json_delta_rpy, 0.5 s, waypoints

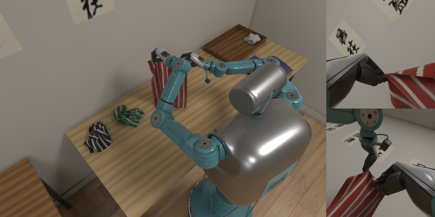R 605 -1 394, 70 54 -47, 37 30 88, 0, tips 14 39 125, 25 45 124, 5 49 126. L 671 125 428, 63 16 -76, -74 -18 -65, 0, tips 14 -41 124, 17 -53 126, 5 -45 123. Base. Camera -212 591 1223, 54 -31 -78, -52 -86 -2

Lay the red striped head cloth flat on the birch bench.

{"right": {"position": {"x": 60.3, "y": -26.9, "z": 35.4}, "rotation": {"roll": -8.1, "pitch": 10.6, "yaw": 7.2}, "thumb": {"thumb_x": 3.5, "thumb_y": 21.3, "thumb_z": -8.4}, "index": {"index_x": -6.1, "index_y": -10.3, "index_z": -5.1}, "middle": {"middle_x": -0.2, "middle_y": -7.1, "middle_z": -3.9}}, "left": {"position": {"x": -3.4, "y": 2.0, "z": 5.7}, "rotation": {"roll": 0.3, "pitch": -1.4, "yaw": 1.4}, "thumb": {"thumb_x": 3.5, "thumb_y": -20.9, "thumb_z": -8.8}, "index": {"index_x": 2.9, "index_y": 17.4, "index_z": -7.2}, "middle": {"middle_x": 0.2, "middle_y": 1.7, "middle_z": -0.8}}, "base": {"forward": -0.1, "left": 0.0, "turn_left": 0.0}}
